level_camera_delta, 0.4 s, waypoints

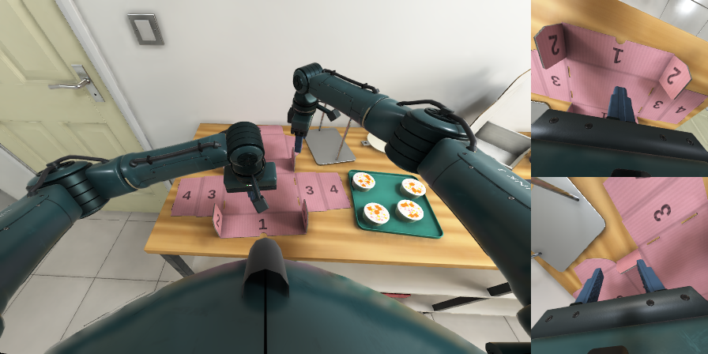R 116 425 528, 4 100 6, -33 7 -94, 60. L -30 432 312, 3 98 18, -100 4 -6, 0. Base. Head 0 49. Camera 535, 0 75 66, 100 0 0

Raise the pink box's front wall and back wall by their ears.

R497503509505443497500 L568510428500500503501 B500500500
